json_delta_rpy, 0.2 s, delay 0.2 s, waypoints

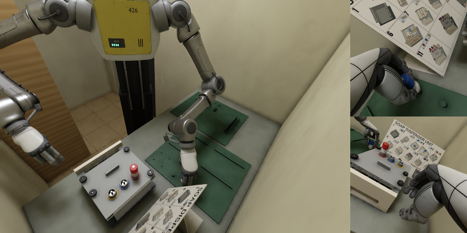R 494 -300 185, 5 21 -98, 78 60 17, 33, tips 15 26 134, 25 76 135, 6 75 135, -11 43 71. L 600 198 65, 8 0 -100, -100 0 -8, 19, tips 16 -32 133, 25 -66 135, 7 -67 136, -11 -44 68. Base. Camera 923 49 752, -72 18 -67, 19 98 6

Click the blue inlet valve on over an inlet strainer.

{"right": {"position": {"x": -0.3, "y": 0.0, "z": 0.6}, "rotation": {"roll": -0.1, "pitch": 0.0, "yaw": 0.0}, "grip": 0.33, "thumb": {"thumb_x": -0.4, "thumb_y": 0.1, "thumb_z": 0.0}, "index": {"index_x": 0.0, "index_y": -0.1, "index_z": 0.0}, "ring": {"ring_x": -0.3, "ring_y": 1.2, "ring_z": -0.9}}, "left": {"position": {"x": 2.2, "y": -67.5, "z": 103.2}, "rotation": {"roll": -0.1, "pitch": 0.5, "yaw": 0.0}, "grip": 0.04, "thumb": {"thumb_x": 1.6, "thumb_y": -17.1, "thumb_z": -5.4}, "index": {"index_x": -1.6, "index_y": 8.5, "index_z": -2.6}, "middle": {"middle_x": -0.5, "middle_y": 10.1, "middle_z": -4.3}, "ring": {"ring_x": 0.0, "ring_y": -1.0, "ring_z": -5.1}}}
